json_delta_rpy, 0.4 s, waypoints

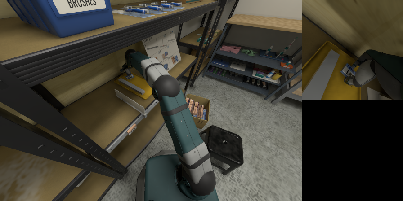R 696 356 653, 7 -9 -99, 80 61 0, 17, tips 15 24 124, 15 68 125, 7 43 68. Base. Head 1 49. Camera 18 174 1129, 66 1 -75, 1 -100 0

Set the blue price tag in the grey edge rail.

{"arm": {"position": {"x": -0.9, "y": 1.1, "z": -0.6}, "rotation": {"roll": -7.0, "pitch": -5.0, "yaw": 11.6}, "grip": 0.03, "thumb": {"thumb_x": -0.1, "thumb_y": 5.5, "thumb_z": -0.9}, "index": {"index_x": 0.6, "index_y": -5.5, "index_z": -1.0}, "middle": {"middle_x": -0.1, "middle_y": 0.0, "middle_z": -0.1}}, "head": {"pan": -0.1, "tilt": 0.0}}
